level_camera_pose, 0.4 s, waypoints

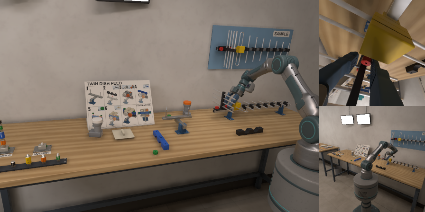R 521 530 1600, -51 82 -26, 47 1 -88, 36. Base. Camera 631, 2 33 94, 100 -5 0
R630632650449582474547501412036 B500500500

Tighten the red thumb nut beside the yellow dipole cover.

R631633652465582455579500439022
